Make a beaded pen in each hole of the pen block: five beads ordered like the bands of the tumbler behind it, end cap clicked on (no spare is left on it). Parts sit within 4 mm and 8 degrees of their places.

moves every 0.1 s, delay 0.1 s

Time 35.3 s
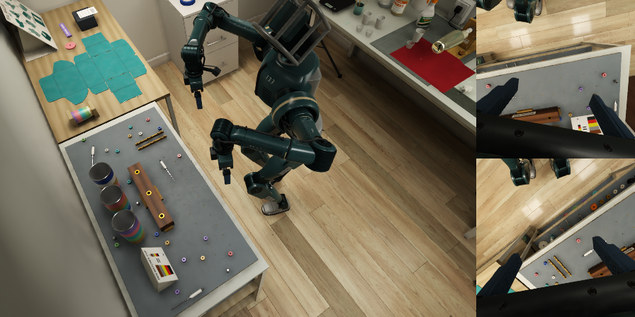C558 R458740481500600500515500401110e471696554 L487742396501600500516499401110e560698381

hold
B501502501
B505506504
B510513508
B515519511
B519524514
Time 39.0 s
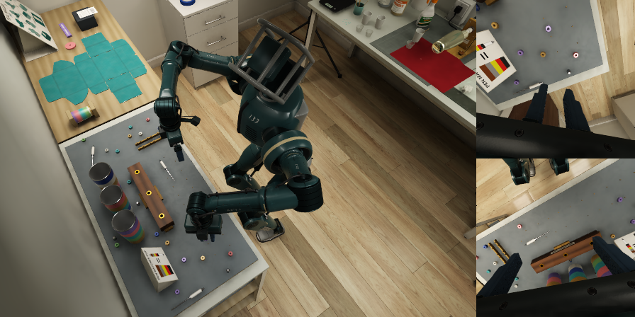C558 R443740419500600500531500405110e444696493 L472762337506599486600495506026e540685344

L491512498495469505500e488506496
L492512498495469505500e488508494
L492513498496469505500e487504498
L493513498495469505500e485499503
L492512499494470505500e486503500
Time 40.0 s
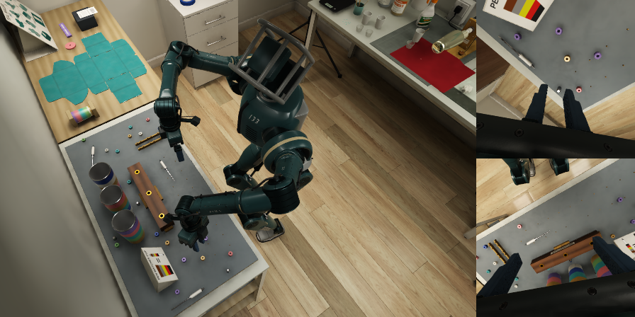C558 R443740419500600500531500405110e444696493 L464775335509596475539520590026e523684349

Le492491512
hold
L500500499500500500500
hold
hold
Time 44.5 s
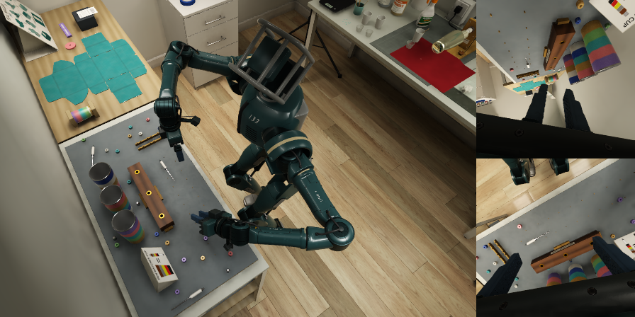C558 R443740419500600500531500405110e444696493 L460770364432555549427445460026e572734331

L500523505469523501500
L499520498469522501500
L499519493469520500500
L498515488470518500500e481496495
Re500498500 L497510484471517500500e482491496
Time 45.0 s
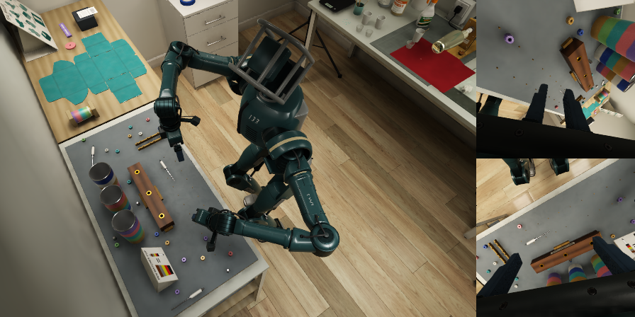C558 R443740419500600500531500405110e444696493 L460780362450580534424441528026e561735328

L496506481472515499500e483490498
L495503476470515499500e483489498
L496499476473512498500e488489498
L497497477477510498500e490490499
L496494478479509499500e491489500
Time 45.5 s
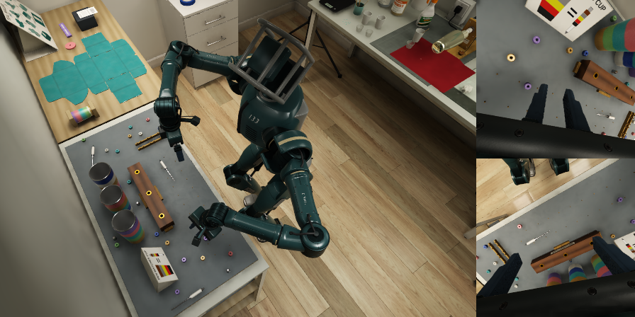C558 R443740419500600500531500405110e444695493 L458781350457590502436467570026e553729327

L496493479481507499500e493490500
L497492481482505498500e493490500
L498492483485504498500e495491500
L498492486488504499500e495493501
L498493489490503499500e498494500
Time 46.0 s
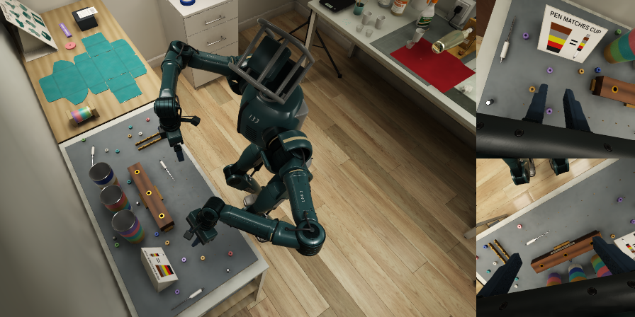C558 R443740419500600500531500405110e444696493 L456777341458589481443491582026e550725327

L499494492493502499500e496495501
L499496494495501500500
hold
hold
hold
R495509503501503502460
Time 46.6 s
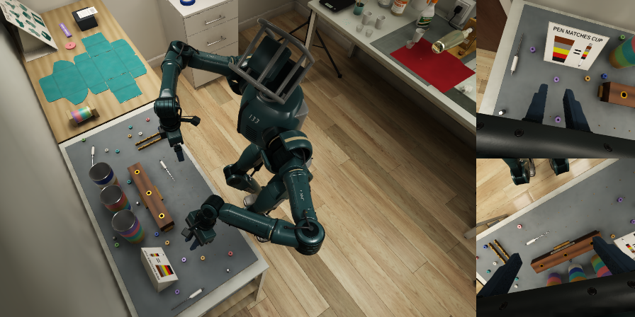C558 R443740419500600500531500405110e444696493 L456775338458586473446500584026e549723327

R490520507502507505460
R483533511503514509460 L500500500
R478542515504520513460
R477545516505523515460
R478543516505524516460
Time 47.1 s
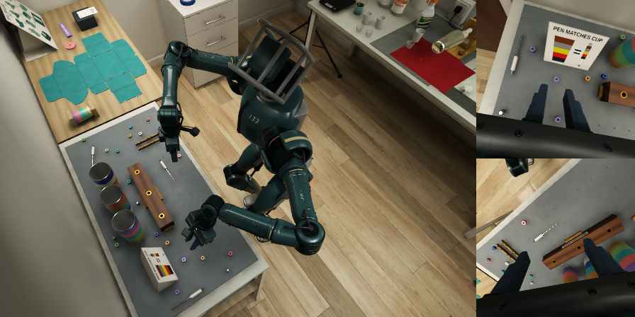C558 R435756425485599507506508401074e442698495 L456775338458586473446500584026e550723327

R479542516505525517460
R479540516505525518465e503505482
R480539515506525517500e504508477
R482539515505525517500
R482541515505525517500
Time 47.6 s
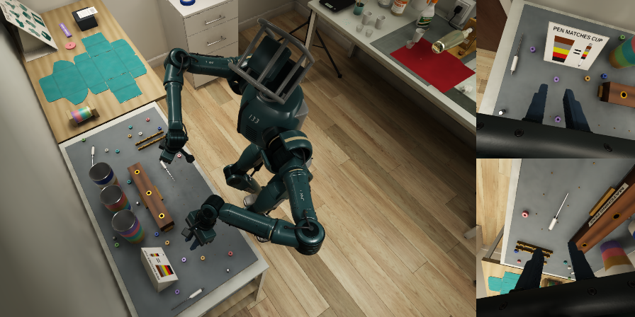C558 R423779433464588531456513411029e442703484 L456775338458586473446500584026e550723327

R482542516505525517500
R482543515505523516500e498538478
R484542513504520514500e496544485
R490534510503514509500e496539492
R495522506501508505500e496528499
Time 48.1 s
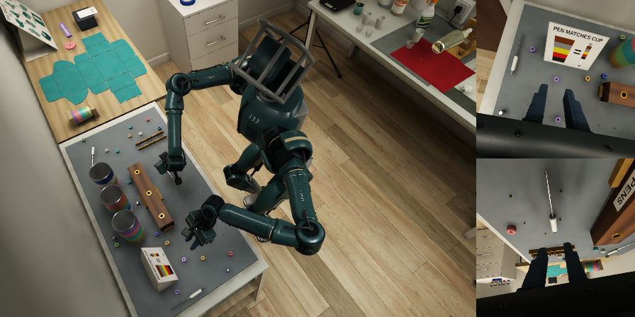C558 R414802442459572556421502439026e441724474 L456775338458587473446500584026e549723327

R498510502500503503500
hold
hold
R500506500
R500513500
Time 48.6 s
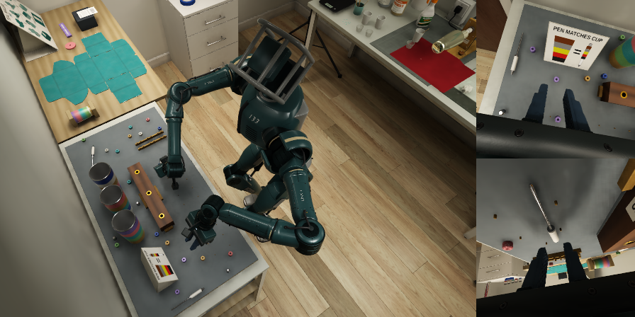C558 R413806443459571558418500443026e441727474 L456775338458586473446500584026e550723327

R500516500
R500515500e499515500
R500510500500499499500e497514504
R500505500e497509503
hold
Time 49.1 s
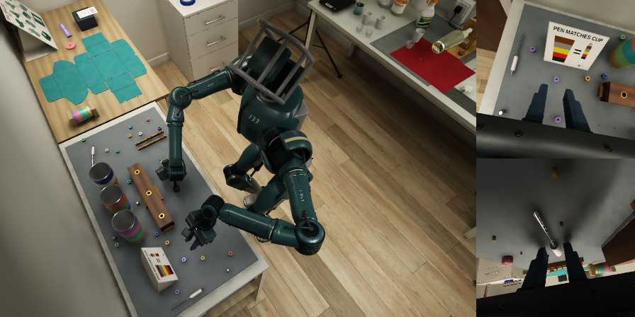C558 R413814443459571558419501442026e440735474 L456775338458586473446500584026e550723327

hold
R499500500500500500474
hold
R500500500
hold
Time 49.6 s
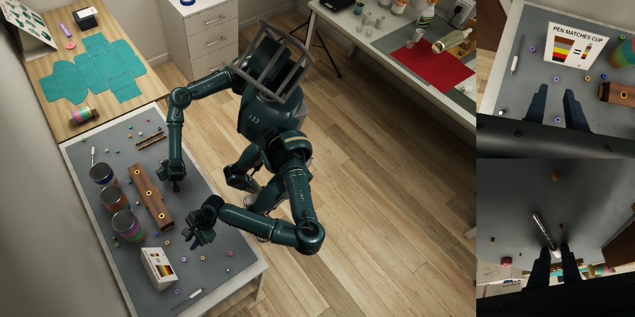C558 R413814443459571558419501442013e440735474 L456775338458586473446500584026e550723327

hold
hold
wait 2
R499491500499501500500 L499502500
R496483500496502499500 L498504499
R492480500487506497500 L496508498e496504499
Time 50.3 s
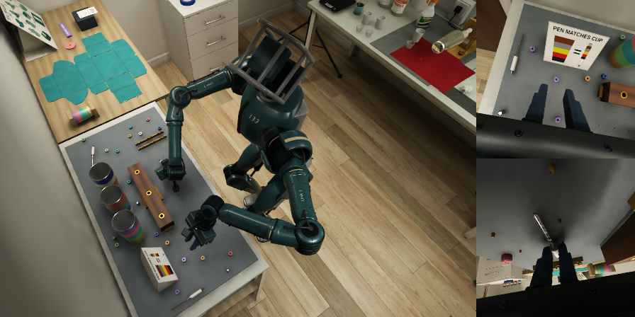C558 R412810443460573556418499443011e439732476 L455776337458586473446500584026e549723327

R489480499477509495500 L494512498e493506499
R487481498473511494500 L493516498e492506499
R486484497472511494500 L491518498e490505499
R486486496472512494500 L490521497e487501500
R486487496472512494500 L490523497500500500500e487499500
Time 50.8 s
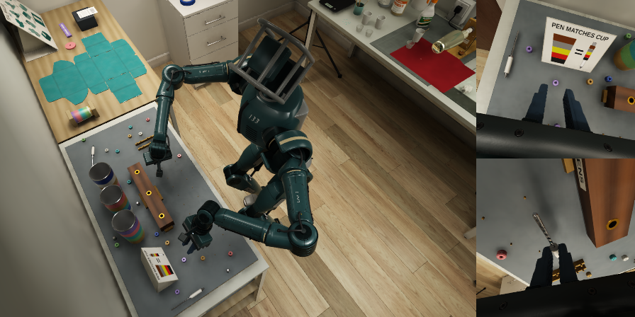C558 R406800441477595520407485465011e432724499 L451786336458587473446500584026e544725326

R486488497472511494500 L490522496e487503500
R485488497472511494500 L491523496e486508500
R484488496472511494500 L491523497e487508500
R483487495472512494500 L491523497
R482488496472512494500 L493521498500500500500
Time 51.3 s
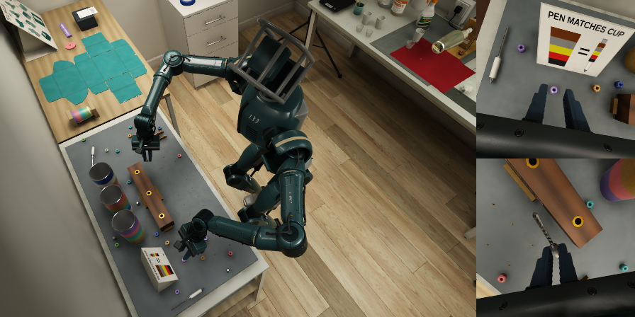C558 R398794439486596476402484493011e431727519 L446797334458587473446500584026e538727326

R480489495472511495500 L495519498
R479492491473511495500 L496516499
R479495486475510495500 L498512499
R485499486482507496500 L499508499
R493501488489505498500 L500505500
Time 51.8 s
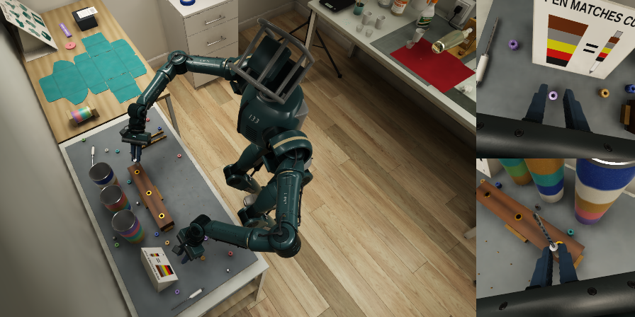C558 R386789434486574434402498519011e433741533 L444806333458587473445500584026e533730327

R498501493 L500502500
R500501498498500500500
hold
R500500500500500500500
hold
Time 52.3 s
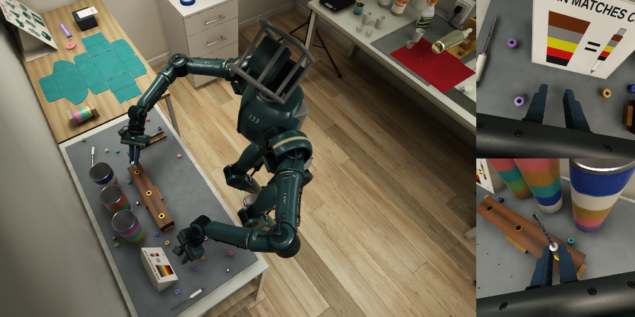C558 R386790432485570431402500521011e433742533 L444807334458587473446500584026e533730327

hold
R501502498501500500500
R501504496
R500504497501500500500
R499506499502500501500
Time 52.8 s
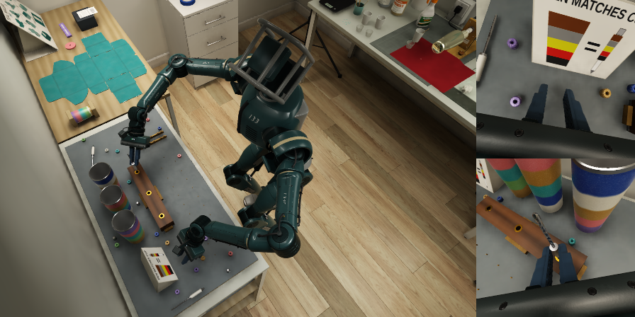C558 R386791431485571431402500521011e433742532 L444807333458587473446500584026e533730327

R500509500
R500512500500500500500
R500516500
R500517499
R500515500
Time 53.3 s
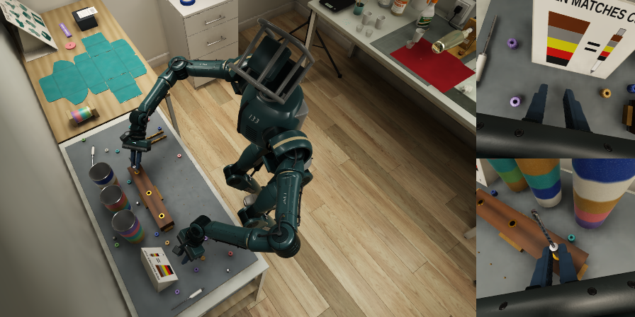C558 R386798431484572432402499521011e433746530 L444807334458587473446500584026e533730327

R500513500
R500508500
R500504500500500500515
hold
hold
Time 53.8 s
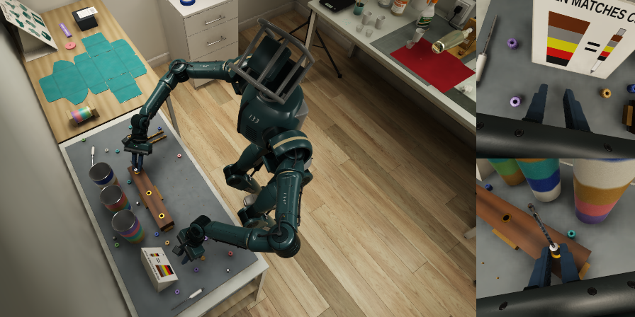C558 R386802431484572432402499521019e433748530 L444807333458587473446500584026e533730327

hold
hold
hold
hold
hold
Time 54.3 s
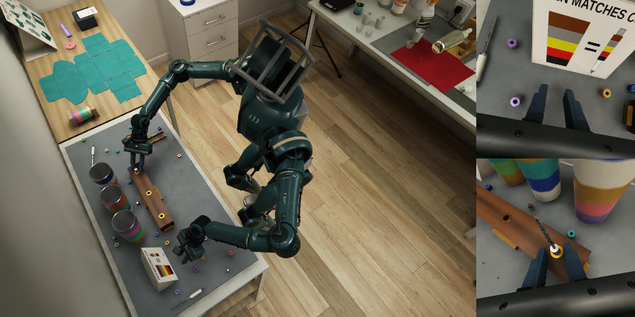C558 R386802431484572432402499521026e433748530 L444807333458587473446500584026e533730327

hold
R501497509 L503494498500499500500
R501494521 L507489495500498500500
R500493536501502499500 L515489490500493500500
R499495548503503498500 L522492484500488500500
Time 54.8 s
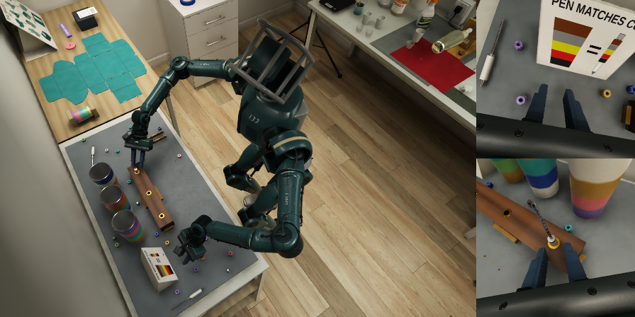C558 R386800437484572433402499521026e434747534 L446804332459587472443500582026e535730326

R498497555504504498500e514487538 L523499482500486500500
R498498557505505498500e515488535 L520507484500486500500
R496500556505506498500 L513511490500490500500
R496502556506506498500 L506511496500494500500
R496503556506506497500 L502507499
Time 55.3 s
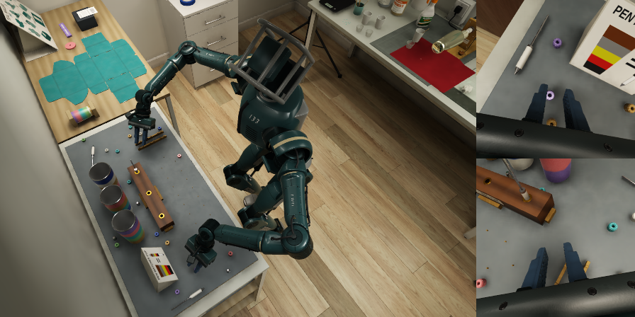C558 R385799471480579442405500532026e445741557 L456806324466587463426500567026e542732326

R496504556506506497500
R496505556505506498500
R496507556505506498500
R496509554505505498500
R496511549504504498500
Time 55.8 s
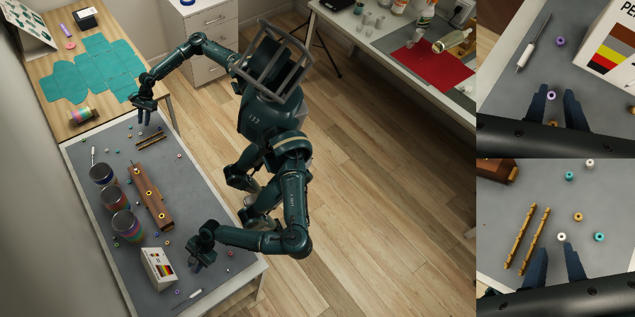C558 R383802501478585452409500542026e455740569 L456807324467587463426500567026e542732326

R497511535503503499500
R498510519502502500500
R499507508
hold
R500500500
